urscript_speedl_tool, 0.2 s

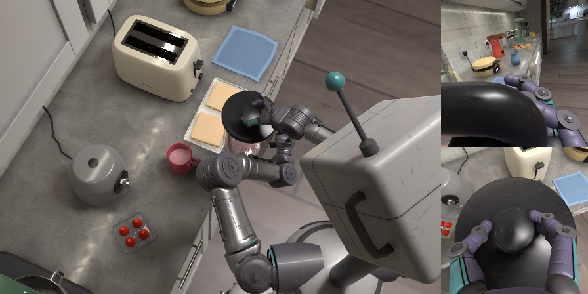R 110 1157 608, -55 67 50, 67 0 74, 41, tips 0 -30 96, 8 20 97, -8 26 96. L 218 1255 646, 12 -6 99, 96 28 -10, 0, tips 0 -5 90, 8 25 29, -8 26 26. Camera 1519, 3 92 40, 100 -3 0

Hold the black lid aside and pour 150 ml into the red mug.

speedl(in_tool([-0.023, -0.002, 0.013, 0.01, -0.05, 0.01]), a=5) # right
rq_move(173) # right
set_thumb([0.000, 0.000, 0.000]) # right
set_index([0.000, 0.000, 0.000]) # right
set_middle([0.000, 0.000, 0.000]) # right
speedl(in_tool([0.000, 0.000, 0.000, 0.00, 0.00, 0.00]), a=5) # left
rq_move(255) # left
set_thumb([0.000, 0.006, -0.004]) # left
set_index([0.000, 0.000, 0.000]) # left
set_middle([0.000, 0.000, 0.000]) # left
